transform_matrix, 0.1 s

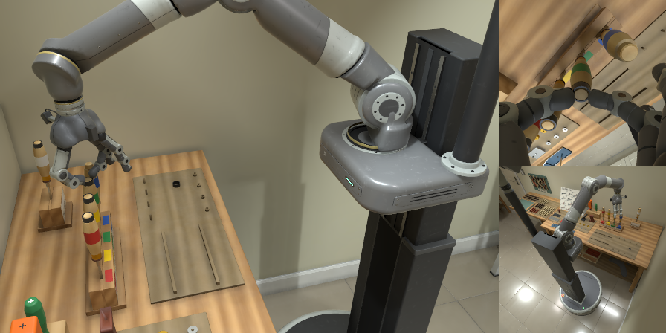R 705 -163 1106, -3 1 -100, -78 -62 2, 14, tips 0 -21 159, 30 92 178, 0 16 162, -30 91 178. Base. Camera 631 819 1721, -26 -80 -54, -95 31 1
matrix: 0.620 -0.784 -0.031 0.705 -0.784 -0.621 0.006 -0.163 -0.024 0.021 -0.999 1.106; gripper: 0.014; thumb: 0.000 -0.021 0.159; index: 0.030 0.092 0.178; middle: 0.000 0.016 0.162; ring: -0.030 0.091 0.178
base: 0.000 0.000 0.000

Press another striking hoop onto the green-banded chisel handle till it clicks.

gripper: 0.011; thumb: 0.000 -0.021 0.158; index: 0.030 0.093 0.177; middle: 0.000 0.016 0.161; ring: -0.030 0.094 0.176
